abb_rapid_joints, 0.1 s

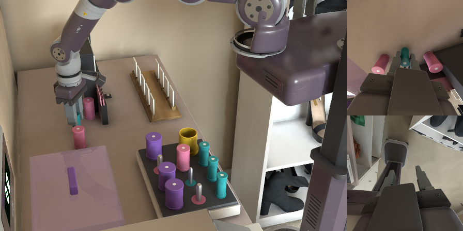R joints -20 -8 29 134 0 26 0, 259 -114 1076, -1 0 -100, 34 -94 0, 56. L joints 48 78 5 62 0 36 -1, 397 559 828, -1 -1 -100, 73 -68 0, 25. Torso joints 814. Base. Camera -773 819 1616, 75 -37 -56, -44 -90 0
T_ROB_R: MoveAbsJ [-20.3,-8.0,28.9,134.0,0.2,25.7,0.0], vmax, fine, tool0;
T_ROB_R: g_MoveTo 56.2;
T_ROB_L: MoveAbsJ [47.7,78.3,4.9,61.6,0.1,35.6,-0.8], vmax, fine, tool0;
T_ROB_L: g_MoveTo 25.1;
Set_torso [813.8];
Set_base [0.0,0.0,0.0];

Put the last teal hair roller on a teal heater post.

T_ROB_L: MoveAbsJ [47.6,78.1,5.0,61.8,0.1,35.6,-0.7], vmax, fine, tool0;
T_ROB_L: g_MoveTo 0.0;
Set_base [0.0,0.1,0.0];
